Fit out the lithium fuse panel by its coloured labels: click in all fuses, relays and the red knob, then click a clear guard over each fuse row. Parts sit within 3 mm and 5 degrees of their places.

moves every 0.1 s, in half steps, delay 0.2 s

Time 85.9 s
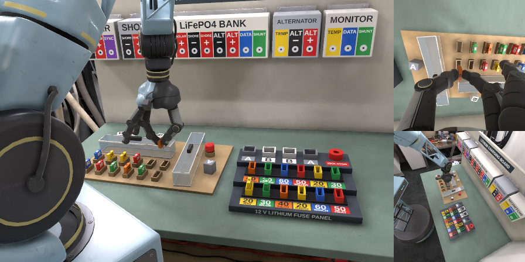C524 R471600470494600503404493529001t500488674i530596676m500512677r470596676e488444397

R601498441500498503500
R598500441500498503500
R599502442
R601500441501498502500
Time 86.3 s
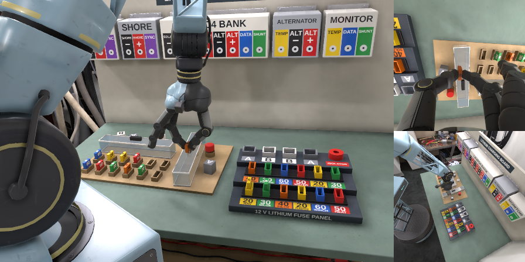C524 R491599458492600502404491527001t500488674i530594677m500512677r470594677e499441385

R601500441
R601500441500498503500
R599500442
R599500442498498501500
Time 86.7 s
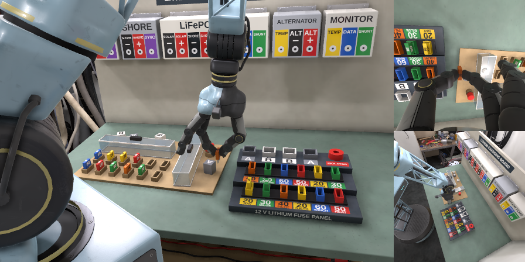C524 R511599446490599503404490526001t500488674i530594677m500512677r470594677e509441372

R599500442500498500500
R598502444501498502500
R585506451501498502500
R568510461
